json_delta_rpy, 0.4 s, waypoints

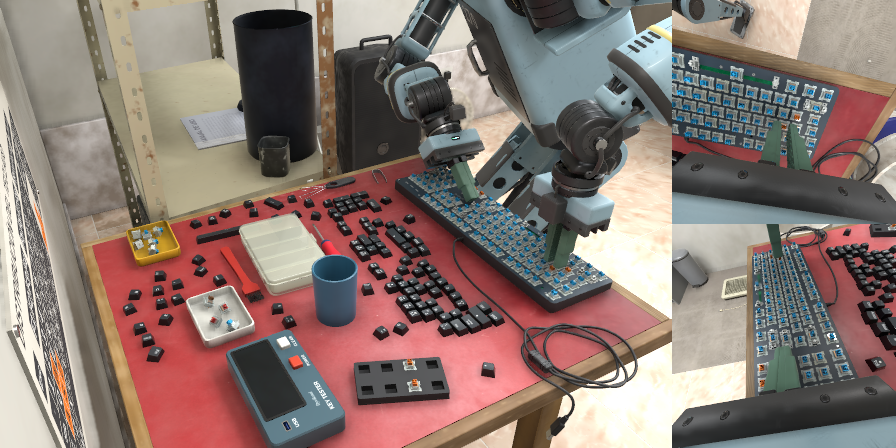R 191 312 784, -25 71 -65, 92 38 6, 0. L 122 541 798, 4 1 -100, -37 93 0, 10. Base. Camera 514 1258 1346, -6 -84 -54, -100 9 -2

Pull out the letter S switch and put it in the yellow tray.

{"right": {"position": {"x": 1.8, "y": -3.4, "z": -23.5}, "rotation": {"roll": -3.1, "pitch": -0.5, "yaw": -0.2}}, "left": {"position": {"x": -11.2, "y": -9.0, "z": -2.1}, "rotation": {"roll": -0.1, "pitch": 0.0, "yaw": 0.0}}}
